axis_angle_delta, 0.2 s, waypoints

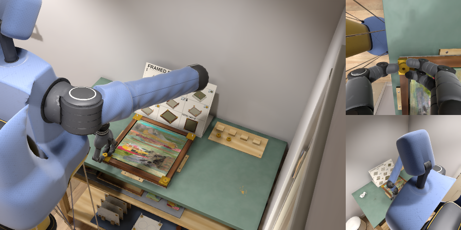R 372 -83 46, -1 0 -100, 100 -9 -1, 13, tips 0 -21 159, 15 15 160, -15 15 160. Base. Camera -646 -861 1571, 66 28 -70, 43 -90 5

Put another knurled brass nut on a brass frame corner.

position: 0.0 0.0 0.0; rotation: -0.09 0.34 -0.94 0.9; gripper: 0.0; thumb: 0.0 0.4 -0.1; index: 0.0 -0.3 -0.1; middle: 0.0 -0.3 -0.1
base: 0.0 0.0 0.0
